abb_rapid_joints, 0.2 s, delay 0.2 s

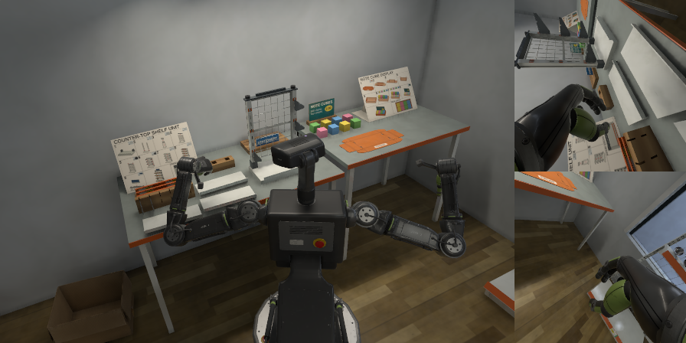R joints 143 113 -97 114 67 -99 21, 289 -581 867, 7 -5 -100, 86 -50 8, 42, tips 15 18 124, 24 75 125, 6 75 125, -10 40 66, -21 39 59. L joints 142 112 -96 120 91 -81 -53, 343 504 908, 51 47 -72, -67 74 0, 22, tips 15 -28 124, 24 -65 125, 6 -66 125, -10 -40 66, -22 -39 60. Torso joints 169. Base. Camera -1025 -2 1798, 83 14 -53, 12 -99 -7
T_ROB_R: MoveAbsJ [143.0,113.1,-97.0,114.3,67.5,-99.1,21.4], vmax, fine, tool0;
T_ROB_R: g_MoveTo 42.0;
T_ROB_R: Set_thumb [14.6,18.2,124.2];
T_ROB_R: Set_index [23.8,75.1,125.3];
T_ROB_R: Set_middle [5.9,75.2,125.1];
T_ROB_R: Set_ring [-9.8,40.1,65.7];
T_ROB_R: Set_little [-21.1,39.5,59.1];
T_ROB_L: MoveAbsJ [141.7,111.8,-96.1,120.1,90.6,-81.2,-52.9], vmax, fine, tool0;
T_ROB_L: g_MoveTo 22.2;
T_ROB_L: Set_thumb [15.2,-28.3,124.3];
T_ROB_L: Set_index [23.9,-65.3,124.9];
T_ROB_L: Set_middle [6.1,-65.6,125.0];
T_ROB_L: Set_ring [-9.6,-39.9,65.9];
T_ROB_L: Set_little [-21.7,-39.2,59.7];
Set_torso [168.7];
Set_base [0.0,0.0,0.0];

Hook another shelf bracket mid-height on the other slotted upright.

T_ROB_R: MoveAbsJ [143.0,113.2,-96.9,114.3,67.5,-99.2,21.3], vmax, fine, tool0;
T_ROB_R: Set_thumb [14.7,17.6,124.2];
T_ROB_R: Set_middle [5.6,76.0,125.1];
T_ROB_R: Set_ring [-9.8,40.4,65.8];
T_ROB_R: Set_little [-20.9,39.5,59.2];
T_ROB_L: MoveAbsJ [141.8,111.9,-96.0,120.2,90.7,-81.2,-52.9], vmax, fine, tool0;
T_ROB_L: g_MoveTo 22.6;
T_ROB_L: Set_thumb [15.2,-28.4,124.3];
T_ROB_L: Set_ring [-9.7,-39.8,65.8];
T_ROB_L: Set_little [-21.6,-39.2,59.8];
Set_base [14.8,9.6,11.7];
